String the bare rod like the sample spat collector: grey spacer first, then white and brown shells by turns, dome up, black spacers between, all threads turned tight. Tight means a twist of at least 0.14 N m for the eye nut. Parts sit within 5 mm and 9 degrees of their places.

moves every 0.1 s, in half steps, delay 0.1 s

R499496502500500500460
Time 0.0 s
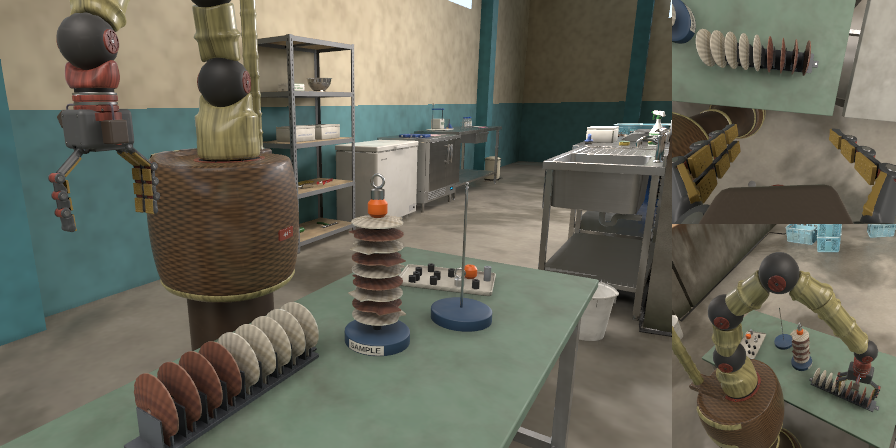C514 R406545443500600500452500412132e419398512

R509494508500500500460
R522490519499502502460
R545482535498502507500
R569474553499504511500
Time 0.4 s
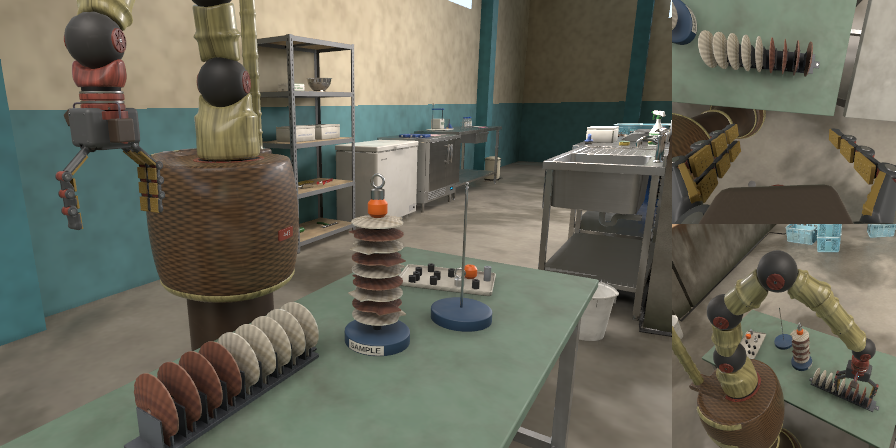C514 R409544445498600500451499413129e420397513

R587470564500506513460
R593470569501506512460
R593470569499506511460
R593472569499506511460
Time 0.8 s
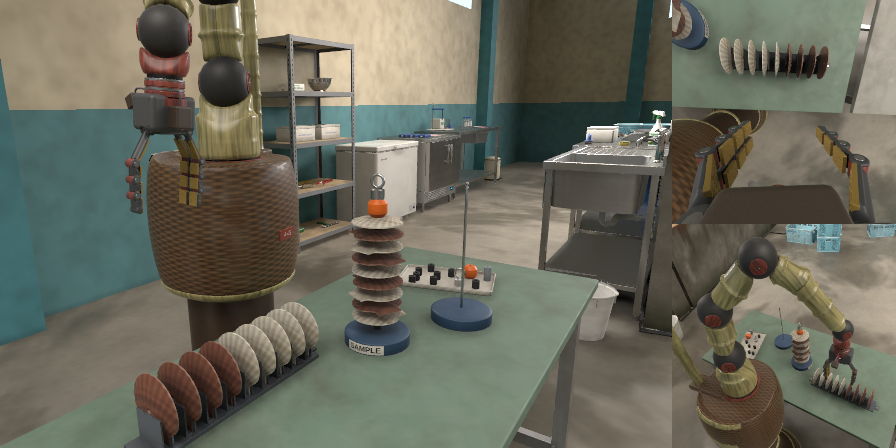C514 R426539457489599499449493414096e430391524

R593476571497506511460
R595478570496506509460
R595482570494504508460
R597484570494504508466
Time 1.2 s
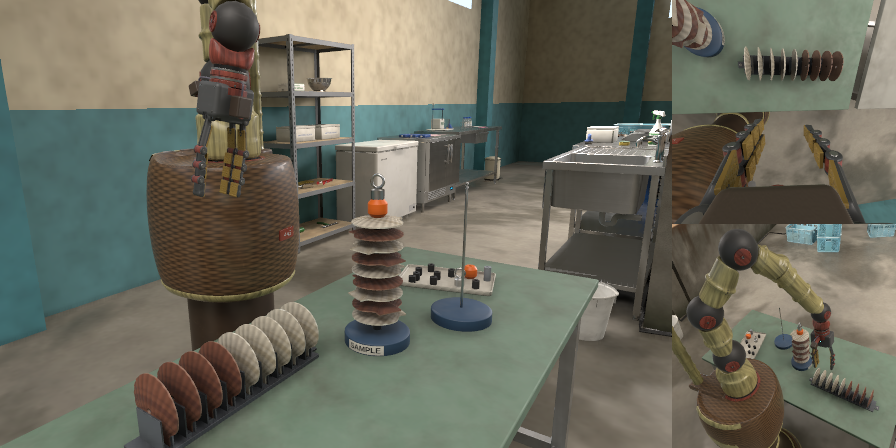C514 R446534471481598495446485417059e438387537

R597490570492504507500
R597492570490506507500
R597498570487504506500
R599500569487504504500
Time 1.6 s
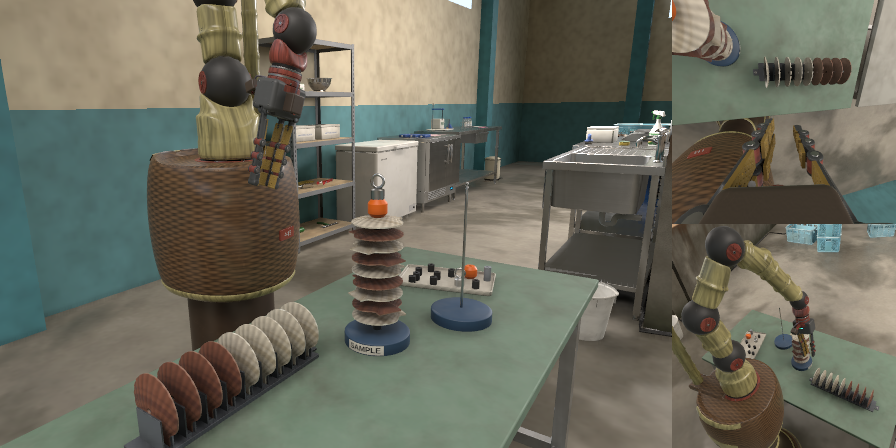C514 R468533487473595487445474421030e446386548

R597504570486504502500
R597506568485502500500
R597510568485502498500
R597514568484502496500
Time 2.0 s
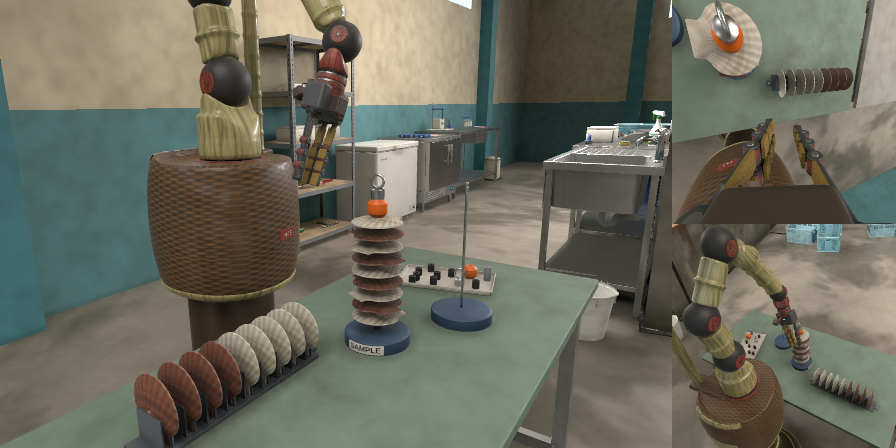C514 R486534499471593477444465425030e451388552

R598518565484502494500
R596524566484500494500
R596526566483500492500
R594528564485500490500
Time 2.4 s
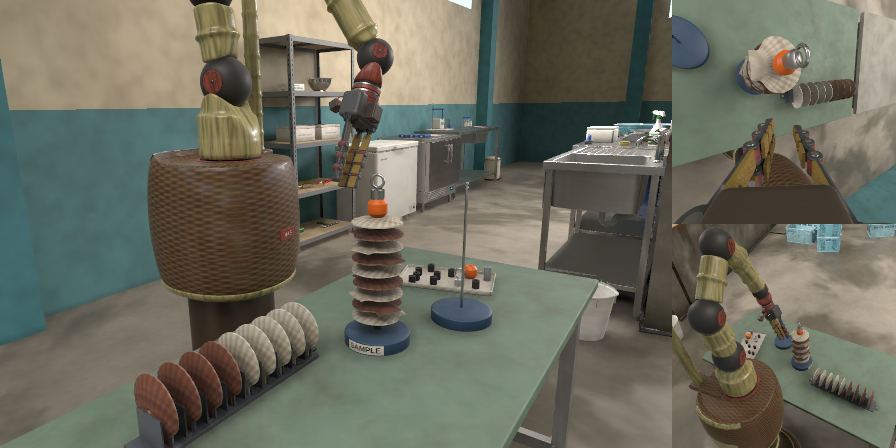C514 R506538513473590466443456430030e463392556

R594530564483500486500
R593534562483500486500
R593538562485498484500
R593542561487498483500
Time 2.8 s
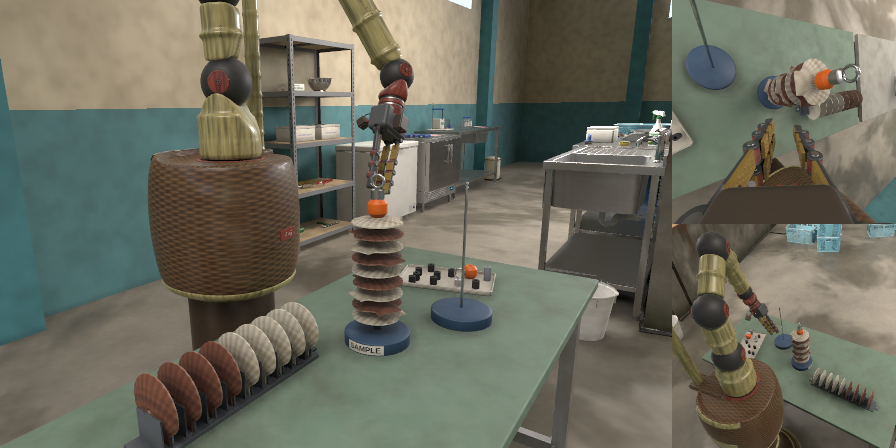C514 R528546528482586453439453437030e479401565

R593544561488496481500
R593546561488496479500
R591548561489496476500
R588550560491496476500
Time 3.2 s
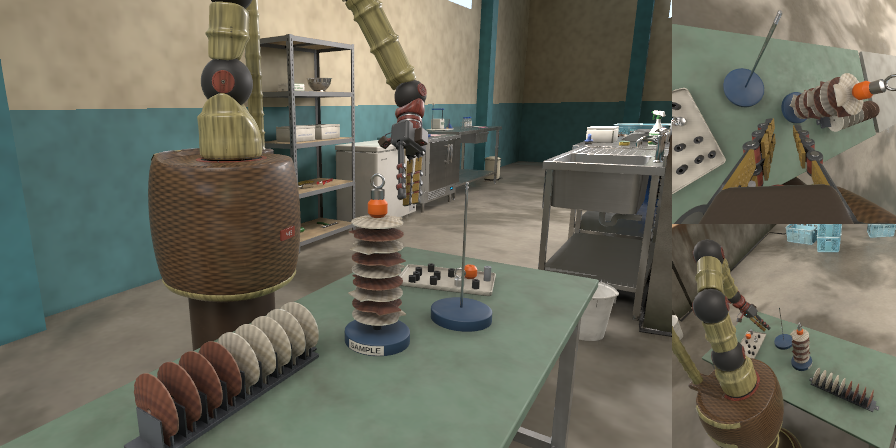C514 R547556541494583445434455440030e491412574

R588554558492494473500
R588556558494492473500
R586558558496492472500
R585560556498492473500
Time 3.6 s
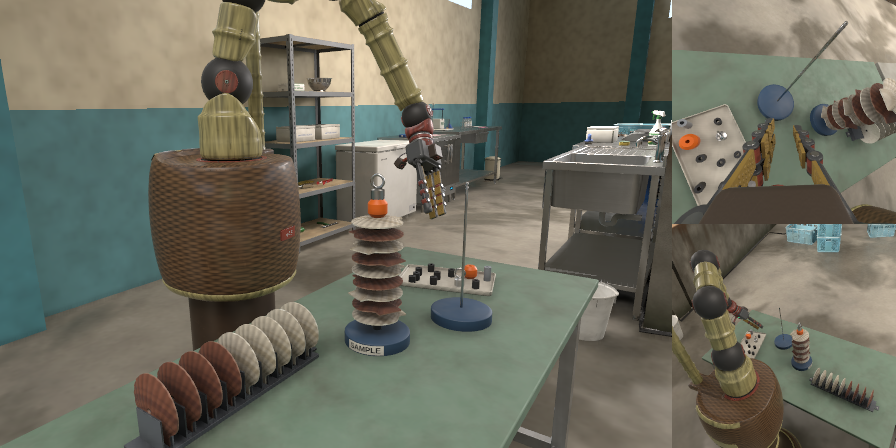C514 R565567554511580441429464439030e499425583

R585562556500492473500
R585564556504492470500
R585564555506492469500
R580568554508490471500
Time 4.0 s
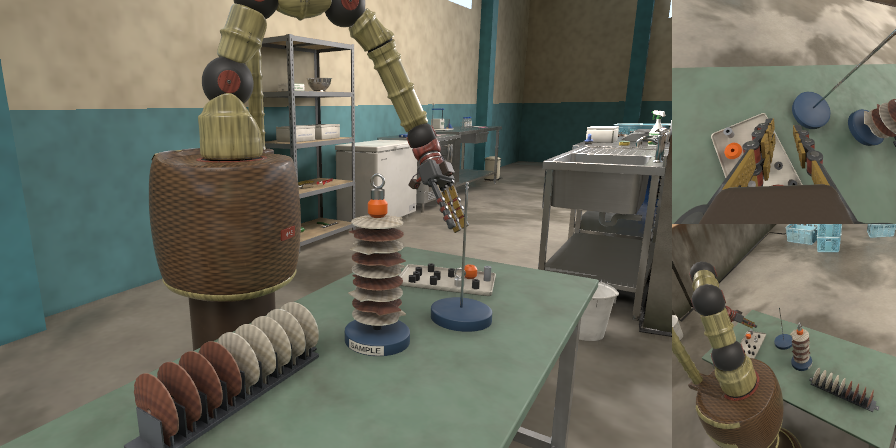C514 R583580566528577442426479436030e506440590

R580566554508490471500
R578566552508490471500
R565554544505490476500
R544538531505492482500
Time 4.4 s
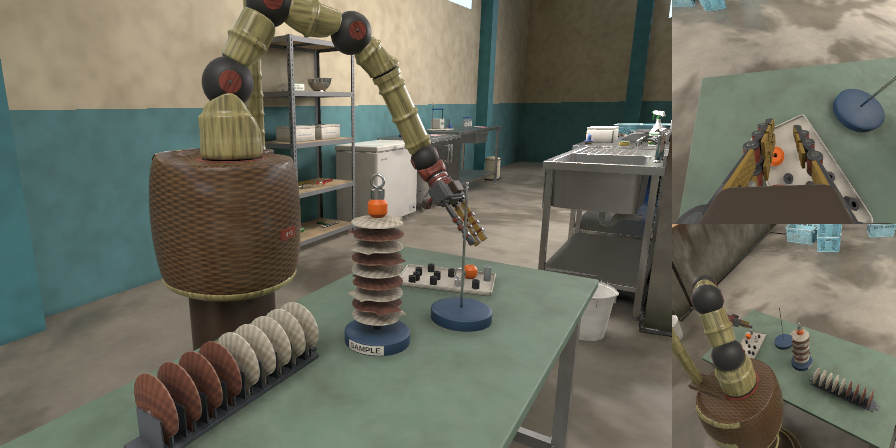C514 R597592576543573447427494432030e509453593

R523518516503494489500
R509506504502498493500
hold
hold
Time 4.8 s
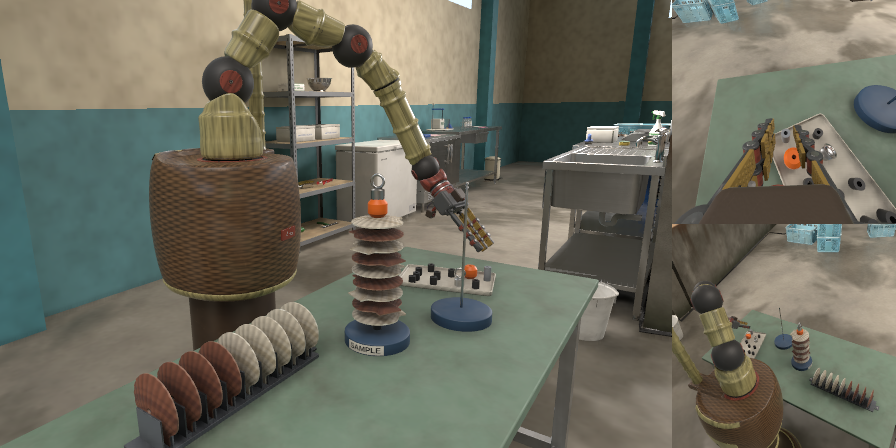C514 R602596579549571449429500430030e510461595

R498496499
hold
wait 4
R495492497
hold
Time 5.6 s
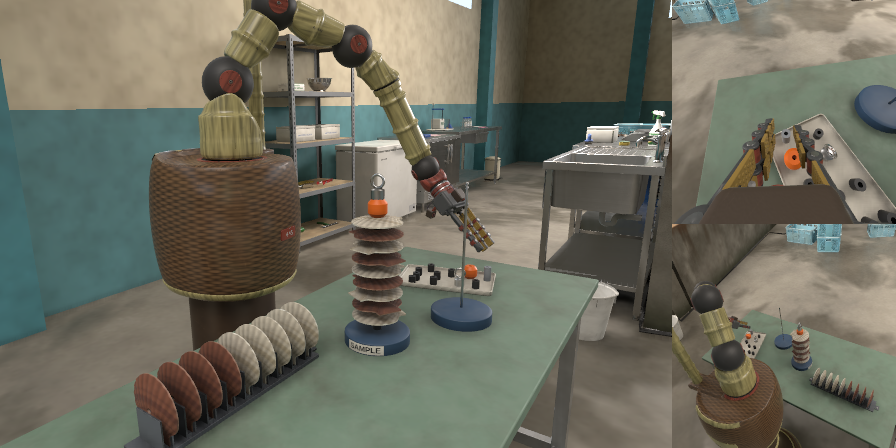C514 R602596579550571450429500430030e510461595

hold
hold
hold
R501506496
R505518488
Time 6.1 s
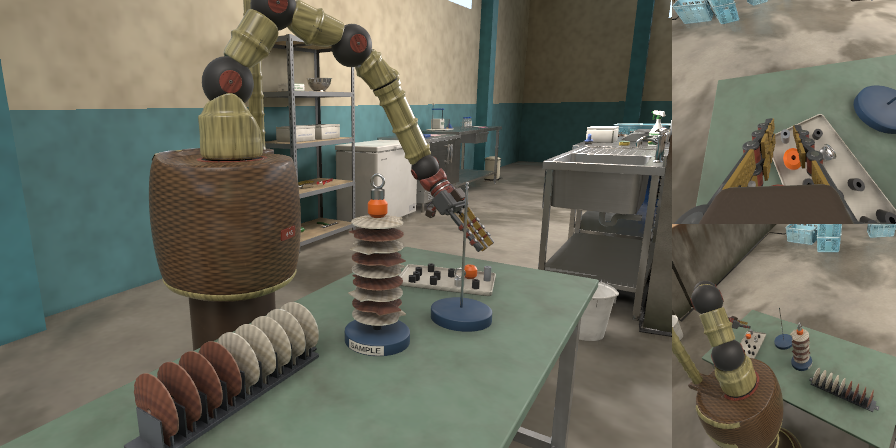C514 R602596579550571450429500430030e509461594

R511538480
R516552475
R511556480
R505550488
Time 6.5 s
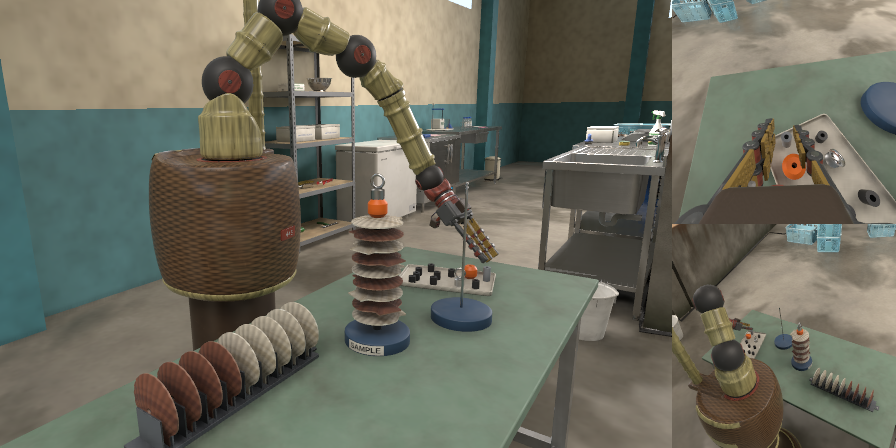C514 R605605575549571449429499430030e512468593

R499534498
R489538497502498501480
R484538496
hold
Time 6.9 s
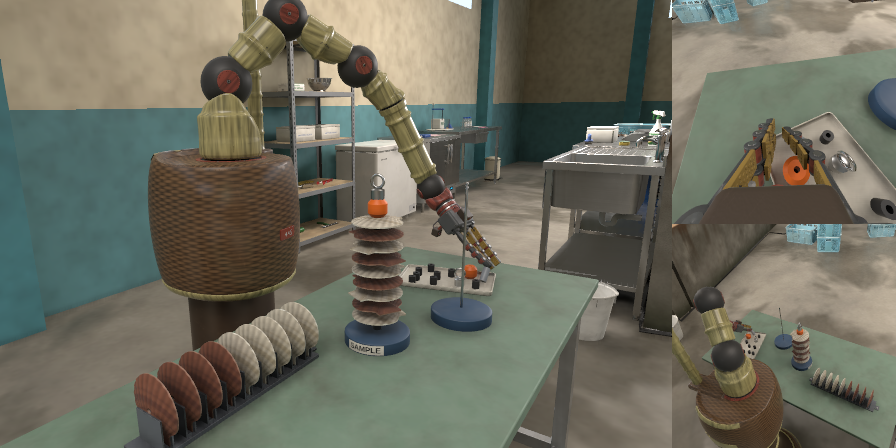C514 R606609575550570449429499429028e514475593

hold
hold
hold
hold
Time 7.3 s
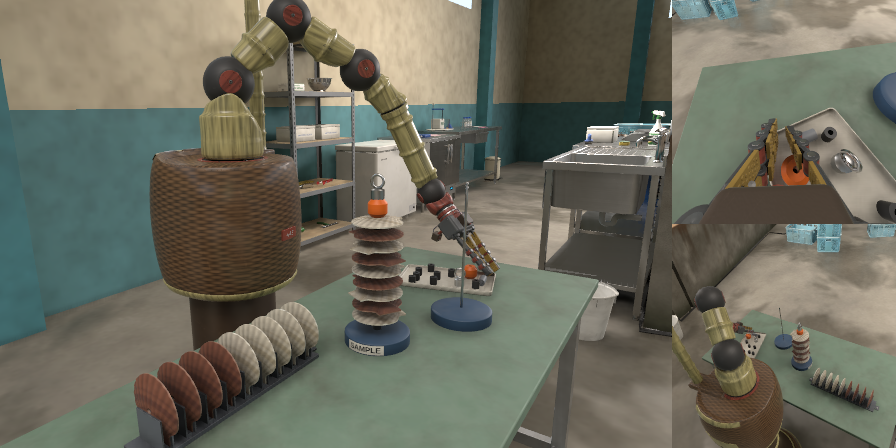C514 R606613574550571450429500429017e514477592

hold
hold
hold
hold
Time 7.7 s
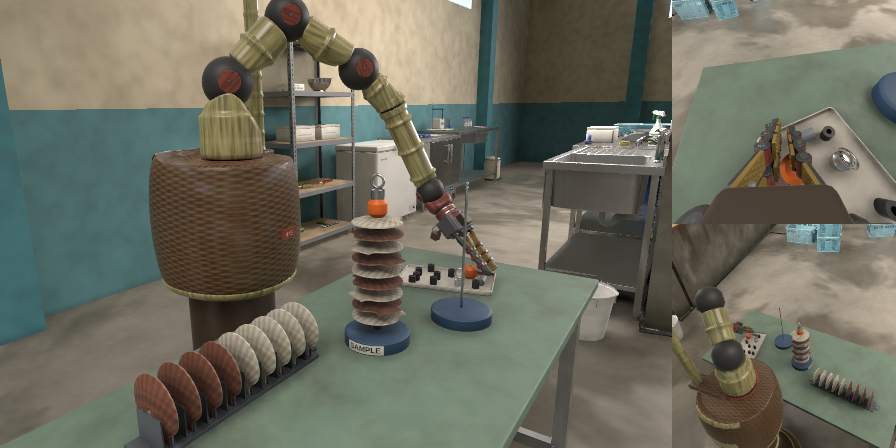C514 R605613574550571450429500429009e514476592

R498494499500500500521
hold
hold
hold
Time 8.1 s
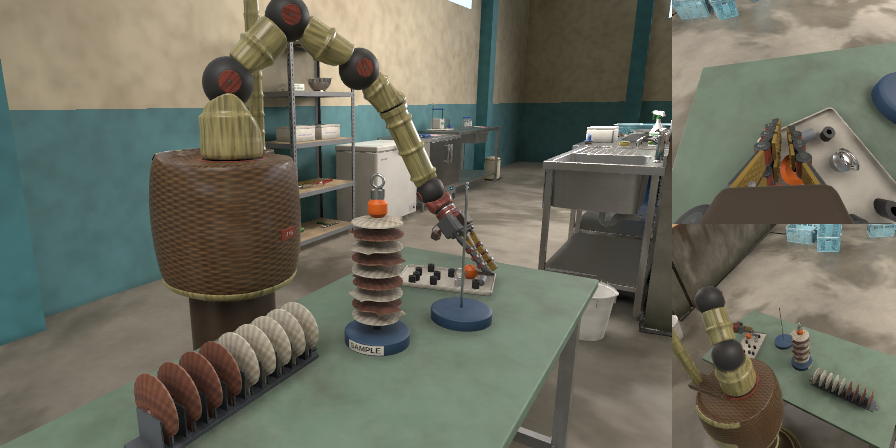C514 R605613574550571450429500429010e514476592

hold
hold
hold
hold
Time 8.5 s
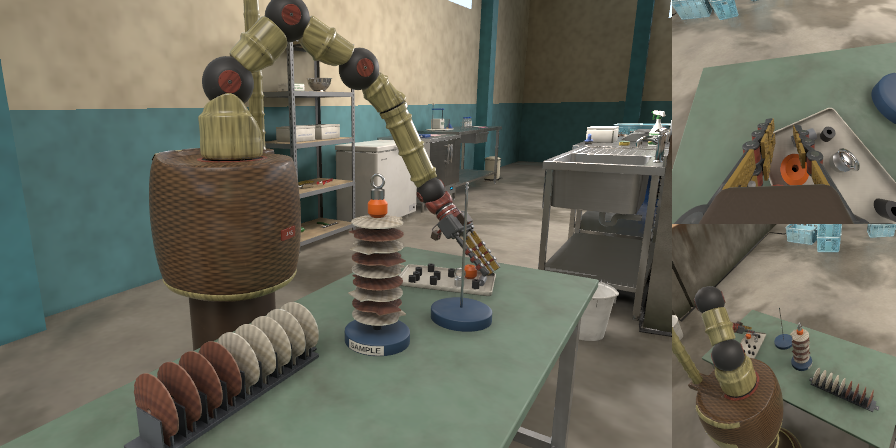C514 R605613574550571450429500429030e514476592

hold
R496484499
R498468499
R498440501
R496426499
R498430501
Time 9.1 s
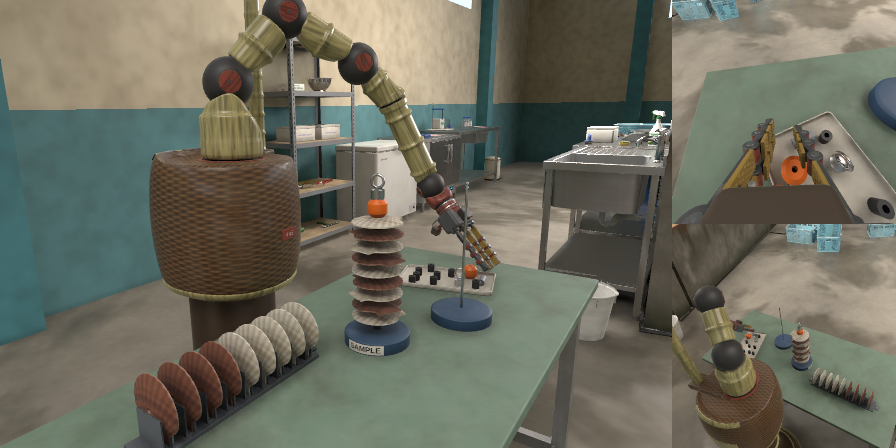C514 R605607574550571450429500429030e513471592

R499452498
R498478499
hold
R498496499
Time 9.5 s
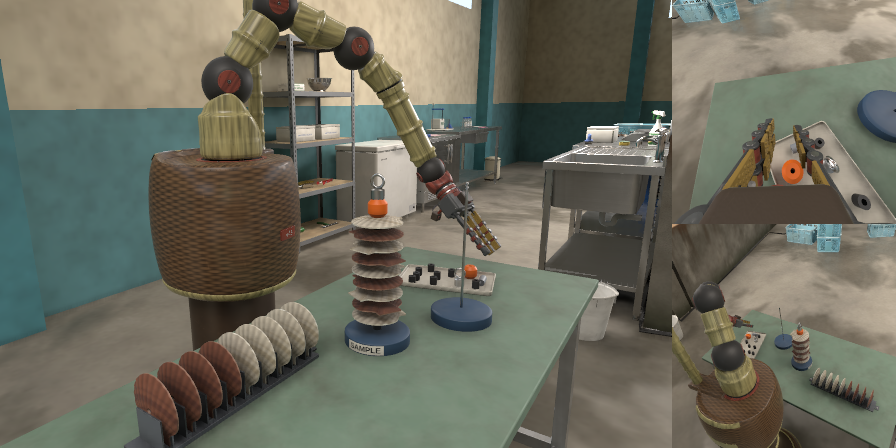C514 R605597574550571450429500429030e511463591

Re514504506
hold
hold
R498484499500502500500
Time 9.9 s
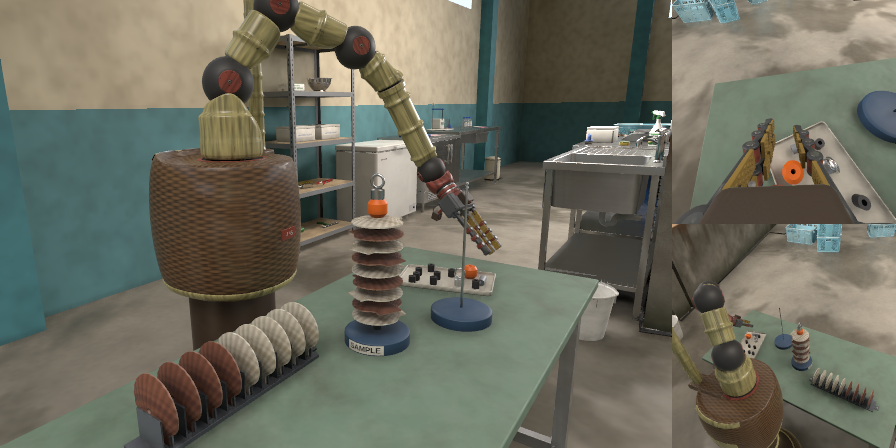C514 R605597574550571450429500429030e511463592

R498474499502504499500
R497474497508510500500
R492488494515516502500
R493494490521522502500
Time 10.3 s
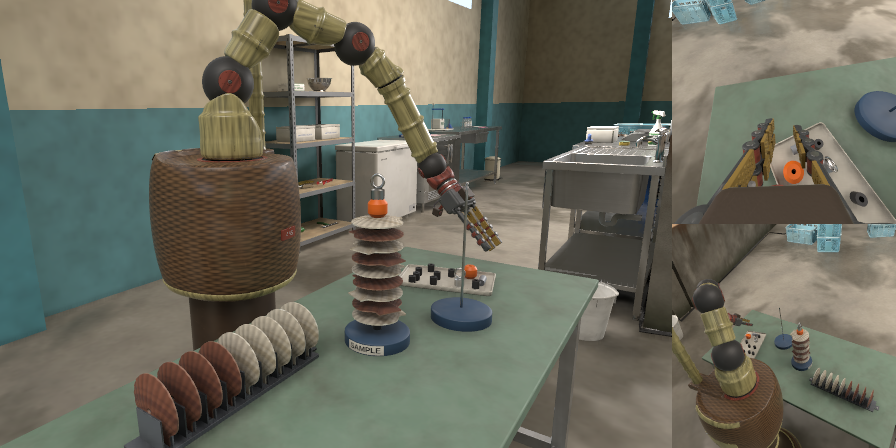C514 R605594574548572450427501432030e511460591

R492498488524526503500
R492502488526528505500
R491502490528528504500
R490500488528528504500
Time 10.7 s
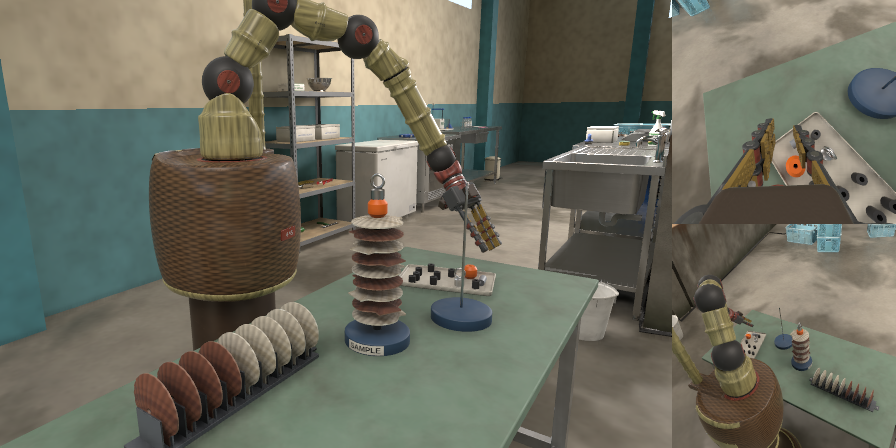C514 R604595571536582456415510448030e515455587

R490500488528528504500
R490500488526530505500
R491500490526530505500
R493500490526528505500
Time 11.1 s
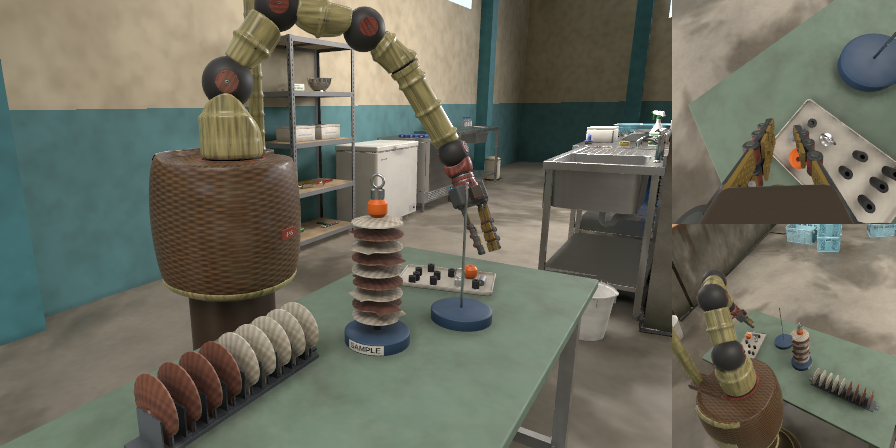C514 R603596569527590465407515466030e517452583

R491500490528528504500
R490500488528528504500
R492500488528530502500
R492502488526530505500
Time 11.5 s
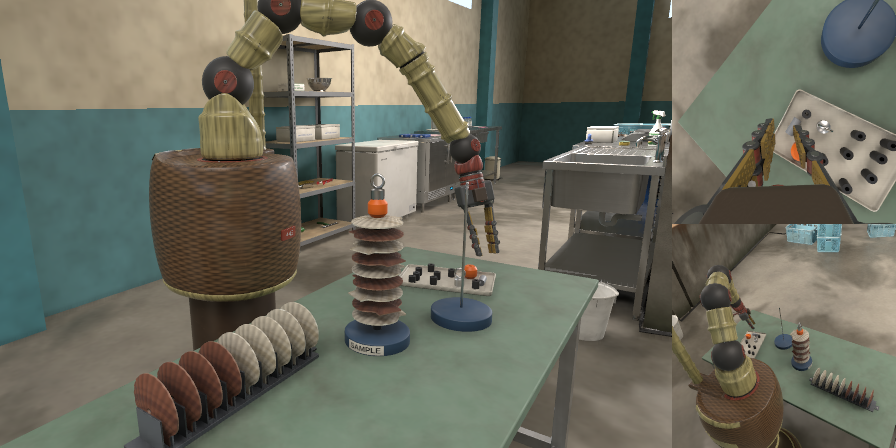C514 R602596567518596479402516489030e521449576

R491500490526528505500
R491498492528528504500
R491500490528528504500
R492500488528530504500
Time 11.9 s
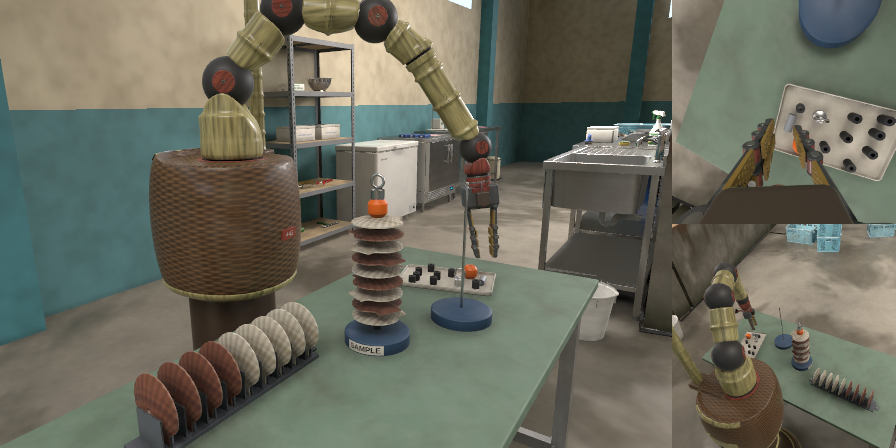C514 R600598565511599496402512515030e523449567

R493500490528528502500
R493498490526528503500
R493498490524526503500
R494498493520520503500
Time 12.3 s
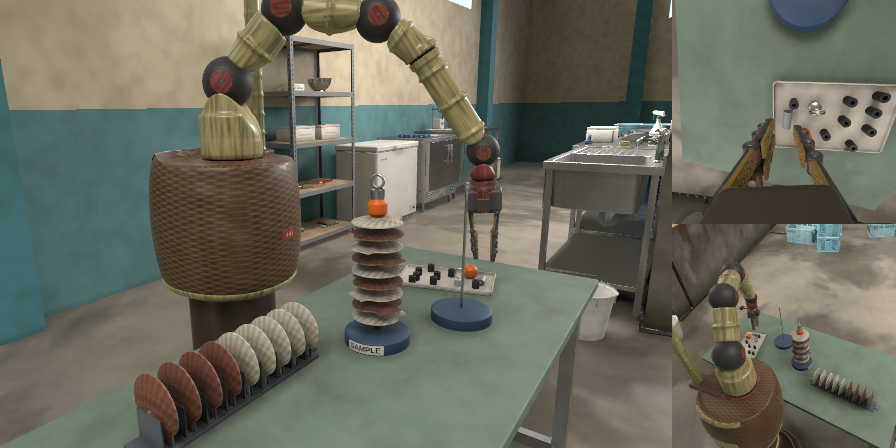C514 R599598563510599513407505535030e523450559

R494500495513514502500
hold
R496496499
R496494501502500499500
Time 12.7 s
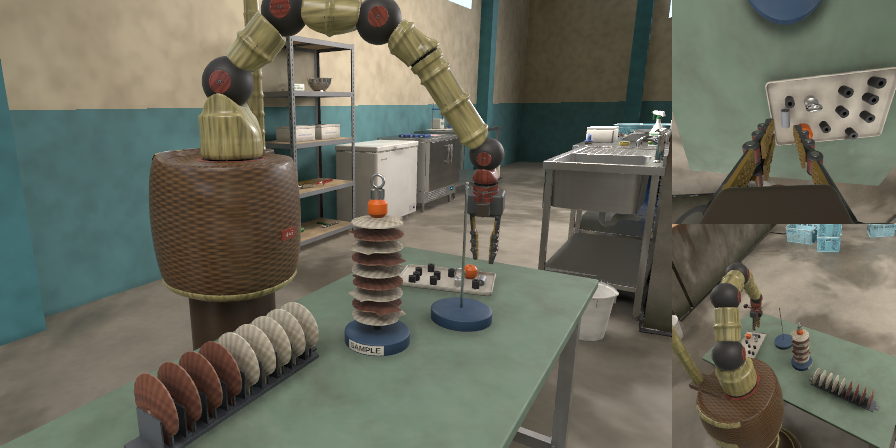C514 R599599562509598520410500543030e524451557

hold
hold
hold
R498504501494500502500
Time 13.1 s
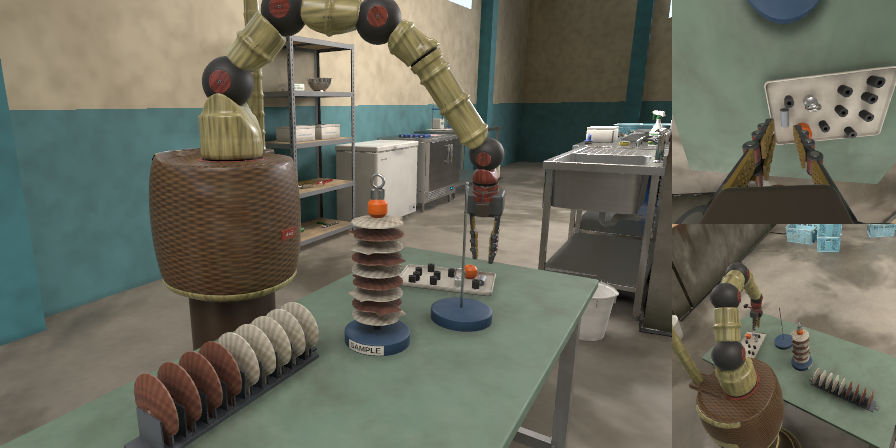C514 R599598562509597520410500543030e523451557

R496510501489500505500
R495522506482500509500
R497528505474500512500
R498536507476500511500
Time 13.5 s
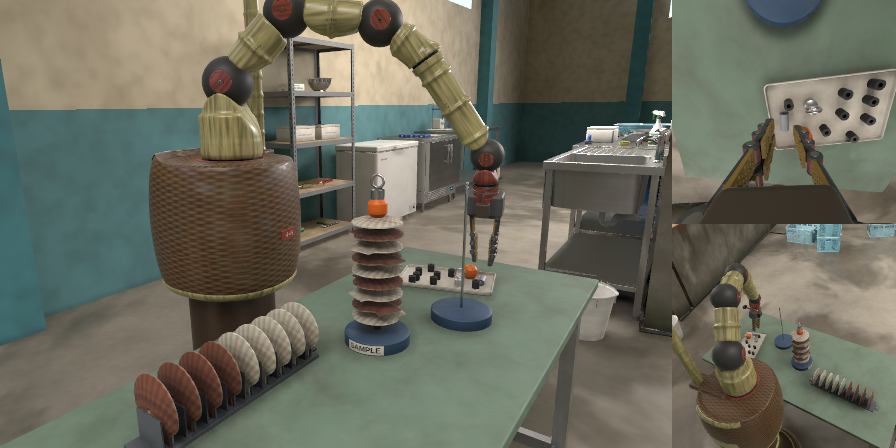C514 R599601563506599514410499544030e525453559

R499538504481500508500
R496546499489500505500
R496552499
R496544499
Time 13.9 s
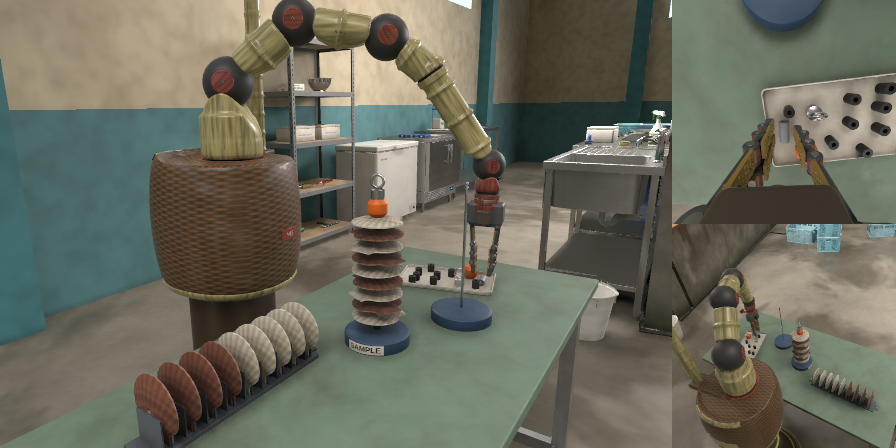C514 R599611563499600500410499544030e530464565

R496526501
R498508501
hold
R498496499
